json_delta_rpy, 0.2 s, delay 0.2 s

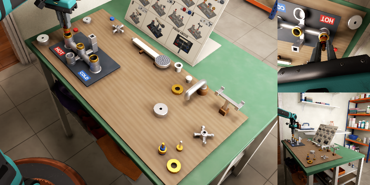R 514 358 129, 0 0 -100, -50 87 0, 16. Camera 198 -506 790, 39 49 -78, 79 -61 1

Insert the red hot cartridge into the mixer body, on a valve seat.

{"arm": {"position": {"x": 0.1, "y": 0.4, "z": -3.6}, "grip": 0.06}}
